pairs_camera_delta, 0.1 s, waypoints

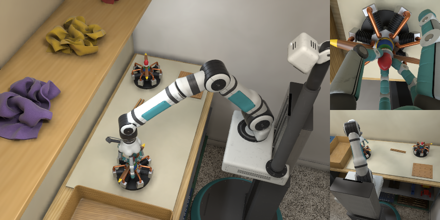R -155 226 1586, 0 67 74, 91 -31 28, 24, tips 0 -20 147, 89 -29 145, 12 16 147, -12 16 146, -89 -29 145. Base. Camera 1487, 0 -67 -74

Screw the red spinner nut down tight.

position x=+0 y=-1 z=+0 rotation rx=+0.0 ry=-20.3 rz=-22.5 grip=+5 thumb thumb_x=+0 thumb_y=-3 thumb_z=+0 index index_x=+2 index_y=-1 index_z=-1 middle middle_x=+1 middle_y=+2 middle_z=+0 ring ring_x=-1 ring_y=+3 ring_z=+0 little little_x=-2 little_y=-1 little_z=-1 | base forward=+0 left=+0 turn_left=+0.0
